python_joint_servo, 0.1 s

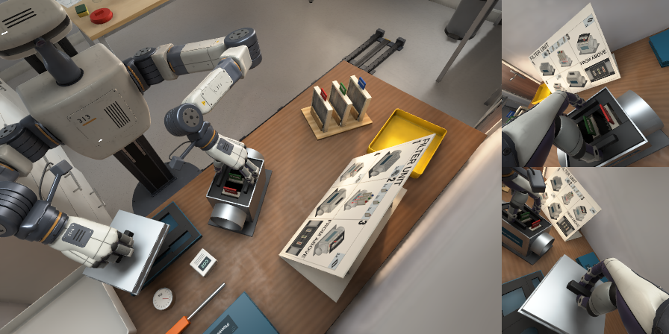R joints 101 45 -71 101 -93 82 -153, 556 -146 242, 0 0 -100, 86 51 0, 10, tips 15 33 124, 24 58 125, 6 58 125, -10 43 56, -22 42 51. L joints 106 40 -90 110 68 -101 96, 555 174 154, 0 0 -100, -86 -51 0, 86, tips 15 4 125, 24 -97 126, 6 -97 125, -10 -40 61, -21 -40 55. Torso joints 560. Base. Camera 894 8 809, -43 28 -86, 67 74 -9
right.servo_j([1.771, 0.791, -1.231, 1.768, -1.624, 1.437, -2.664])
right.gripper.move(0.010)
right.move_thumb(0.015, 0.033, 0.124)
right.move_index(0.024, 0.058, 0.125)
right.move_middle(0.006, 0.058, 0.125)
right.move_ring(-0.010, 0.043, 0.056)
right.move_little(-0.022, 0.042, 0.051)
left.servo_j([1.848, 0.697, -1.577, 1.917, 1.184, -1.756, 1.675])
left.gripper.move(0.086)
left.move_thumb(0.015, 0.004, 0.125)
left.move_index(0.024, -0.097, 0.126)
left.move_middle(0.006, -0.097, 0.125)
left.move_ring(-0.010, -0.040, 0.061)
left.move_little(-0.021, -0.040, 0.055)
torso.move(0.560)
base.move(0.000, 0.000, 0.000)

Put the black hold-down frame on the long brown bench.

right.servo_j([1.773, 0.791, -1.230, 1.767, -1.623, 1.439, -2.665])
right.gripper.move(0.000)
right.move_thumb(0.016, 0.045, 0.120)
right.move_index(0.023, 0.052, 0.124)
right.move_middle(0.005, 0.052, 0.122)
right.move_ring(-0.011, 0.043, 0.056)
right.move_little(-0.021, 0.041, 0.051)
left.servo_j([1.857, 0.695, -1.570, 1.911, 1.193, -1.764, 1.668])
left.gripper.move(0.071)
left.move_thumb(0.016, -0.029, 0.125)
left.move_index(0.023, -0.081, 0.127)
left.move_middle(0.006, -0.081, 0.124)
left.move_ring(-0.010, -0.041, 0.058)
left.move_little(-0.021, -0.040, 0.053)
